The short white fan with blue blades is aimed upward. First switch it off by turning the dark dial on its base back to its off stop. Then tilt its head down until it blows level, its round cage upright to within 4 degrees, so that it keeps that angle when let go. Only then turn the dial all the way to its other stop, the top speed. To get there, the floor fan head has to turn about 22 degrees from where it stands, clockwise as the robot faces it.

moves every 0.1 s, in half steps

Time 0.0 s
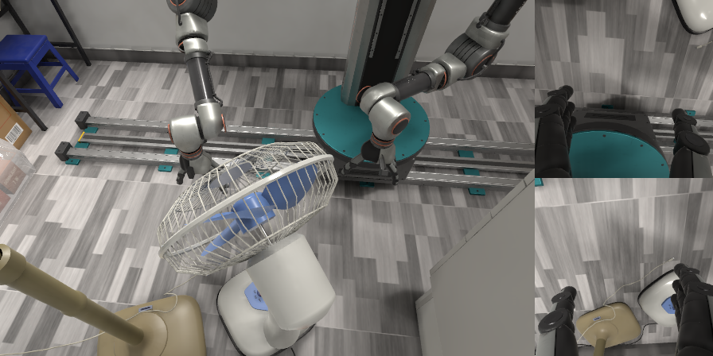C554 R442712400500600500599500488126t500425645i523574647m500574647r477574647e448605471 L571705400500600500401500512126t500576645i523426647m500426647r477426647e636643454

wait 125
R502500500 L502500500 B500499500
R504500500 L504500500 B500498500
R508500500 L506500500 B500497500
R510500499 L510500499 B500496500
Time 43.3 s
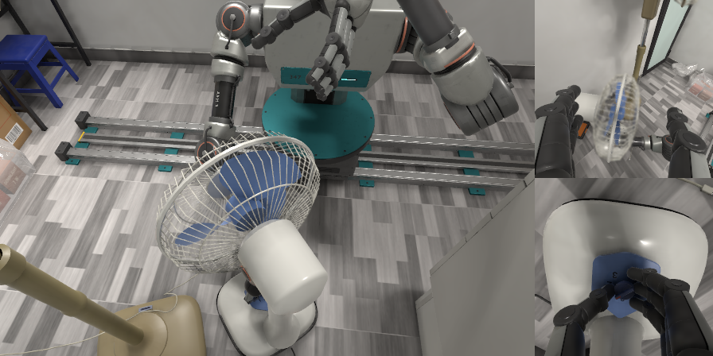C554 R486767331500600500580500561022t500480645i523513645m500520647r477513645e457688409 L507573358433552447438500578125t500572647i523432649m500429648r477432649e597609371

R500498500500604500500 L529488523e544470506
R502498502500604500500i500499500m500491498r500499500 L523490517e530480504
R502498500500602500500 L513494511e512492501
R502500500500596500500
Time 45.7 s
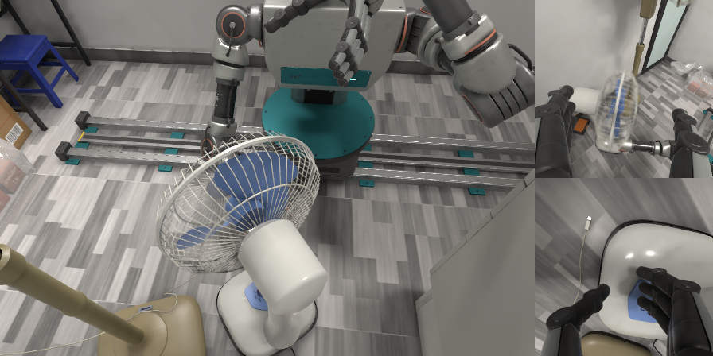C554 R486760353500600500573500431039t500471645i523526646m500528647r477526646e452706431 L512571362433553448438500579126t500576645i523426647m500427647r477426647e603605372

R477480589i500502500r500502500
R476480587
R478482577
R483486563
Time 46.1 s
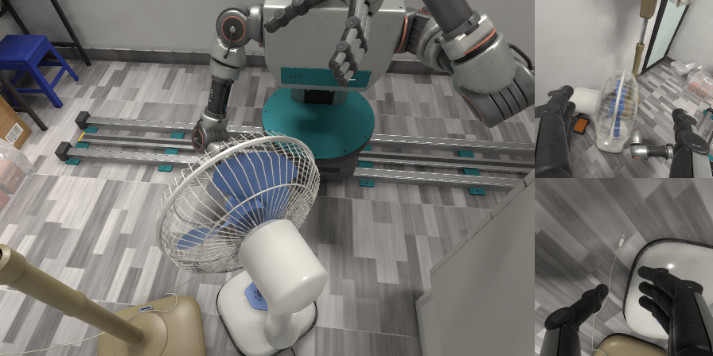C554 R482755372500600500573499431040t500470645i523527646m500528647r477527646e442710446 L512571362433553448438500579126t500576645i523426647m500427647r477426647e603605372

R490492537
R497498512
hold
hold
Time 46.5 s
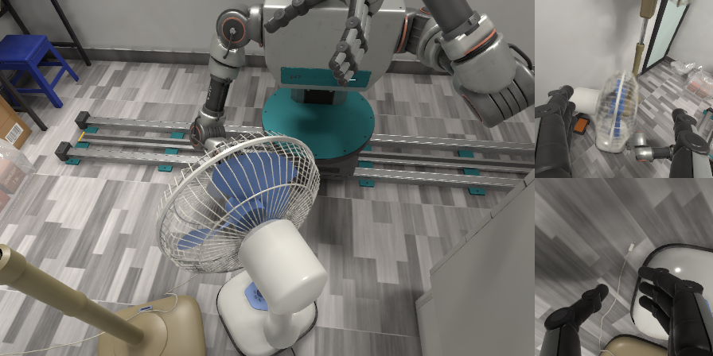C554 R481754376500600500573500431040t500470645i523528646m500528647r477528646e440711450 L512571362433553448438500579126t500576645i523426647m500427647r477426647e603605372

hold
hold
hold
hold
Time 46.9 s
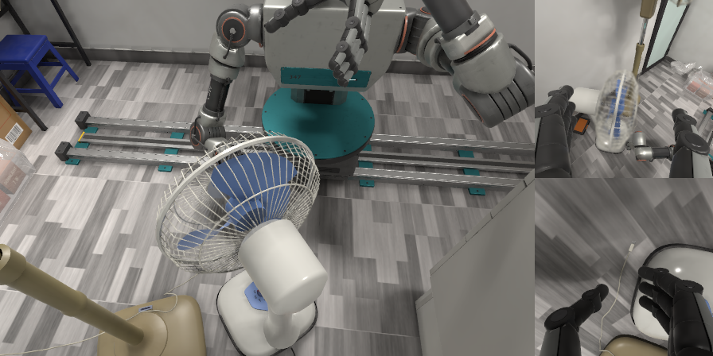C554 R481754376500600501573500431040t500470645i523528646m500528647r477528646e441711450 L512571362433553448438500579126t500576645i523426647m500427647r477426647e603605372

hold
hold
hold
hold
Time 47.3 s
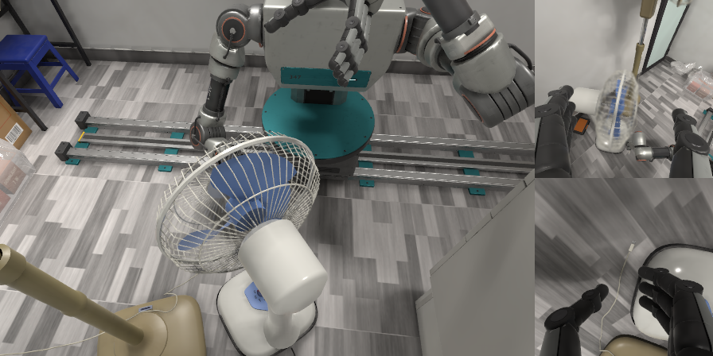C554 R481754376500600501573500431040t500470645i523528646m500528647r477528646e441711450 L512571362433553448438500579126t500576645i523426647m500427647r477426647e603605372

hold
hold
hold
hold
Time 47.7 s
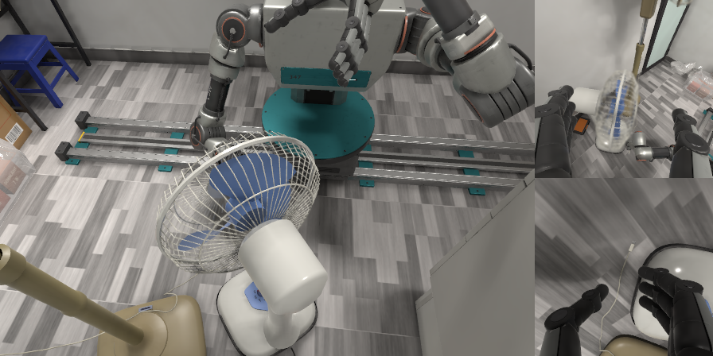C554 R481754376500600501573500431040t500470645i523528646m500528647r477528646e441711450 L512571362433553448438500579126t500576645i523426647m500427647r477426647e603605372

hold
hold
hold
hold
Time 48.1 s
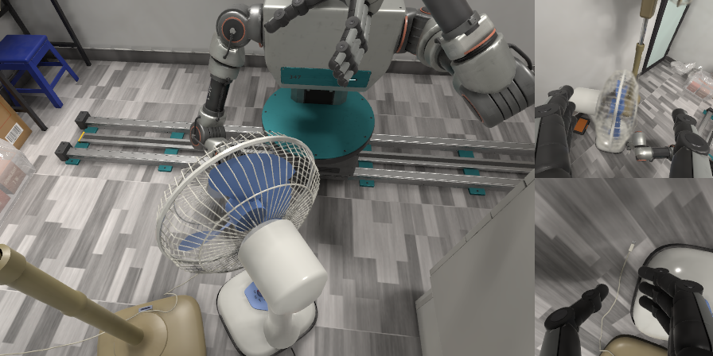C554 R481754376500600501573500431040t500470645i523528646m500528647r477528646e441711450 L512571362433553448438500579126t500576645i523426647m500427647r477426647e603605372

hold
hold
hold
hold
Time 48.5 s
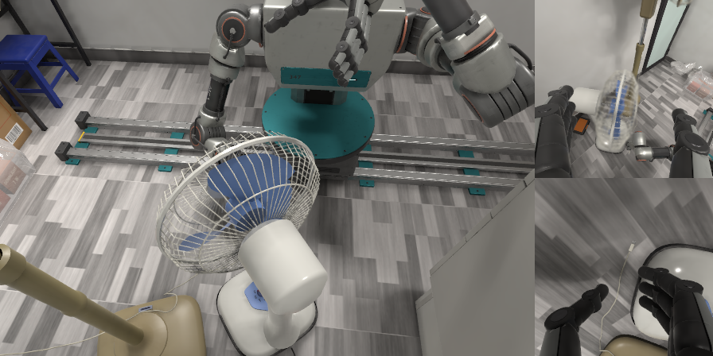C554 R481754376500600501573500431040t500470645i523528646m500528647r477528646e441711450 L512571362433553448438500579126t500576645i523426647m500427647r477426647e603605372

hold
hold
hold
hold
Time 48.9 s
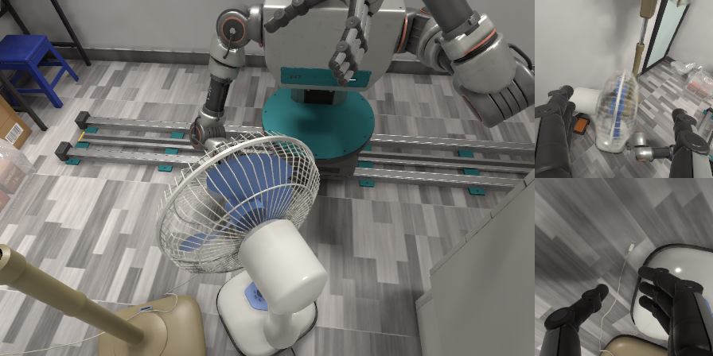C554 R481754376500600501573500431040t500470645i523528646m500528647r477528646e441711450 L512571362433553448438500579126t500576645i523426647m500427647r477426647e603605372

hold
hold
hold
hold
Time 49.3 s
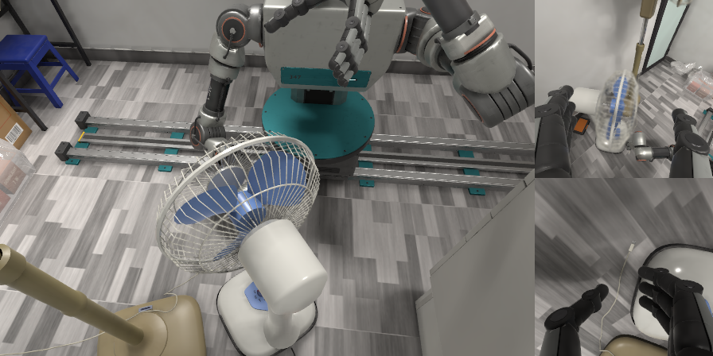C554 R481754376500600501573500431040t500470645i523528646m500528647r477528646e441711450 L512571362433553448438500579126t500576645i523426647m500427647r477426647e603605372

done
